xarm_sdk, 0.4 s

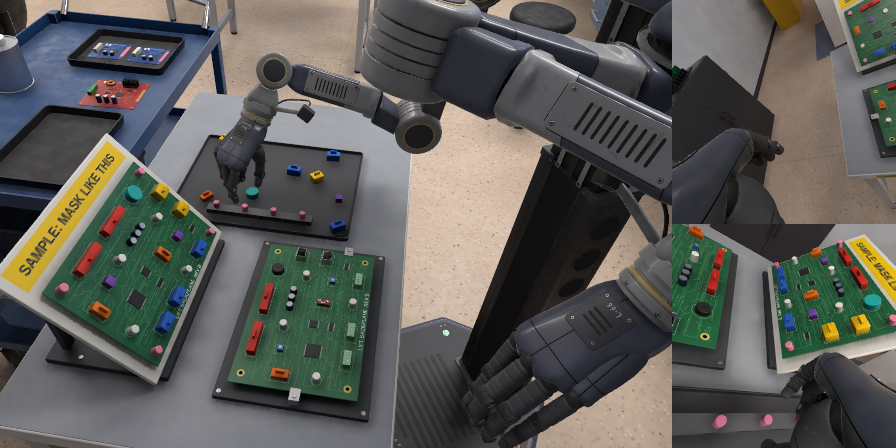R 482 -246 70, -1 0 -100, 83 56 0, 30, tips 15 16 124, 15 78 126, 6 44 74, -10 40 66, -22 39 59. L 329 382 307, 0 0 -100, -100 0 0, 96, tips 15 12 123, 21 -106 124, 4 -106 125, -13 -107 122, -28 -104 102. Base. Camera 596 540 751, -26 -66 -70, -94 33 4
right.set_servo_cartesian([481.9, -245.9, 69.8, -179.9, -0.3, 123.7])
right.set_gripper_position(269)
right.move_thumb(15.2, 15.7, 124.4)
right.move_index(14.8, 78.1, 125.5)
right.move_middle(6.4, 44.0, 74.4)
right.move_ring(-10.3, 40.3, 65.9)
right.move_little(-21.7, 39.4, 59.2)
left.set_servo_cartesian([329.5, 381.9, 307.3, 179.8, 0.1, -90.0])
left.set_gripper_position(850)
left.move_thumb(15.1, 12.0, 123.1)
left.move_index(21.1, -105.7, 124.2)
left.move_middle(4.0, -106.2, 125.3)
left.move_ring(-12.5, -106.9, 121.5)
left.move_little(-28.1, -104.4, 102.2)
base.move(0.0, 0.0, 0.0)

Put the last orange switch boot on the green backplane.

right.set_servo_cartesian([553.4, -312.2, 55.7, -180.1, -0.1, 117.9])
right.set_gripper_position(270)
right.move_thumb(15.4, 16.0, 124.4)
right.move_index(14.7, 78.5, 125.5)
right.move_middle(6.4, 44.0, 73.6)
right.move_ring(-10.3, 40.4, 65.3)
right.move_little(-21.4, 39.4, 59.2)
left.set_servo_cartesian([328.2, 381.5, 307.7, 179.9, 0.1, -90.0])
